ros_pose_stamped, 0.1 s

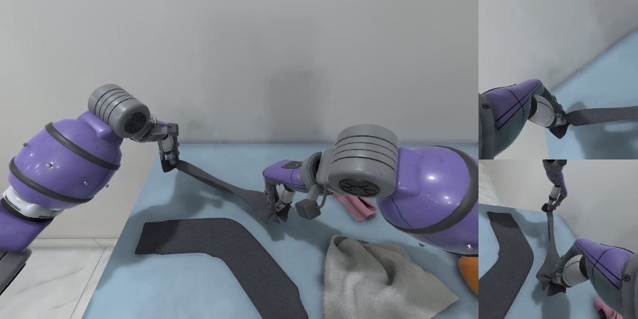R 443 -79 920, 0 0 -100, 84 55 0, 0, tips 14 42 125, 22 50 125, 4 51 126, -13 47 121. L 596 179 921, 1 0 -100, -100 4 -1, 0, tips 17 -39 126, 22 -53 127, 8 -47 126, -12 -47 122. Base. Head 0 41. Camera 183 0 1278, 75 0 -66, 0 -100 0
right_pose: {position: {x: 0.4433, y: -0.0792, z: 0.9202}, orientation: {x: -0.477, y: -0.879, z: 0.001, w: 0.000}}
right_gripper: {position: 0.0000}
right_thumb: {thumb_x: 0.0140, thumb_y: 0.0422, thumb_z: 0.1246}
right_index: {index_x: 0.0220, index_y: 0.0496, index_z: 0.1254}
right_middle: {middle_x: 0.0043, middle_y: 0.0505, middle_z: 0.1257}
right_ring: {ring_x: -0.0125, ring_y: 0.0467, ring_z: 0.1212}
left_pose: {position: {x: 0.5962, y: 0.1792, z: 0.9206}, orientation: {x: -0.694, y: 0.720, z: -0.002, w: 0.002}}
left_gripper: {position: 0.0000}
left_thumb: {thumb_x: 0.0171, thumb_y: -0.0388, thumb_z: 0.1257}
left_index: {index_x: 0.0222, index_y: -0.0533, index_z: 0.1265}
left_middle: {middle_x: 0.0075, middle_y: -0.0472, middle_z: 0.1257}
left_ring: {ring_x: -0.0125, ring_y: -0.0472, ring_z: 0.1219}
base: {forward: 0.0000, left: 0.0000, turn_left: 0.000}
head: {pan: -0.002, tilt: 0.721}

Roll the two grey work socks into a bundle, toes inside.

right_pose: {position: {x: 0.4222, y: -0.0791, z: 0.9232}, orientation: {x: -0.471, y: -0.882, z: 0.001, w: 0.001}}
right_thumb: {thumb_x: 0.0195, thumb_y: 0.0757, thumb_z: 0.1068}
right_index: {index_x: 0.0188, index_y: 0.0317, index_z: 0.1165}
right_middle: {middle_x: 0.0049, middle_y: 0.0396, middle_z: 0.1198}
right_ring: {ring_x: -0.0125, ring_y: 0.0465, ring_z: 0.1211}
left_pose: {position: {x: 0.5720, y: 0.1812, z: 0.9236}, orientation: {x: -0.701, y: 0.714, z: 0.001, w: -0.001}}
left_thumb: {thumb_x: 0.0198, thumb_y: -0.0755, thumb_z: 0.1066}
left_index: {index_x: 0.0189, index_y: -0.0310, index_z: 0.1162}
left_middle: {middle_x: 0.0047, middle_y: -0.0372, middle_z: 0.1202}
left_ring: {ring_x: -0.0125, ring_y: -0.0471, ring_z: 0.1219}
